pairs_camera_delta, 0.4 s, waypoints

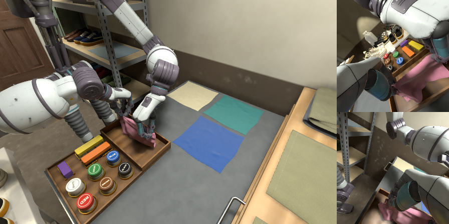R -214 2 760, -5 73 68, 67 -48 57, 0, tips 21 49 154, 30 65 155, 6 62 155. L -83 83 677, 10 82 57, 67 -48 57, 0, tips 20 -49 152, 33 -63 155, 6 -66 153. Base. Camera 606, -2 -77 -64

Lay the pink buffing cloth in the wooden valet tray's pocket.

R: position x=+8 y=-3 z=+10 rotation rx=+2.7 ry=-1.7 rz=+2.7 grip=+1 thumb thumb_x=+2 thumb_y=+21 thumb_z=-7 index index_x=-1 index_y=-14 index_z=-6 middle middle_x=+1 middle_y=-8 middle_z=-4 | L: position x=+7 y=+0 z=+9 rotation rx=+0.3 ry=-0.3 rz=+0.3 thumb thumb_x=+4 thumb_y=-19 thumb_z=-7 index index_x=-3 index_y=+16 index_z=-7 middle middle_x=+0 middle_y=+3 middle_z=-1 | base forward=+0 left=+0 turn_left=+0.0
